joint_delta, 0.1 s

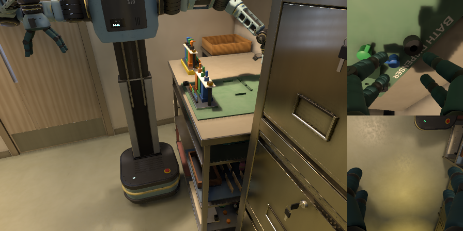R joints 101 94 -77 136 -73 107 134, 303 -328 1209, 0 0 -100, 0 100 0, 112, tips 19 -66 131, 19 66 131, -19 66 131, -19 -66 131. L joints 68 99 -109 70 -78 36 88, 277 736 940, 18 25 -95, -50 86 13, 46, tips 19 31 131, 19 -31 131, -19 -31 131, -19 31 131. Torso joints 839. Base. Camera 1253 -18 1402, -84 16 -52, 22 97 -6

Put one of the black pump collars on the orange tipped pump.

L478445463398611457630500t500500500i500500500m500500500r500500500 B500500500
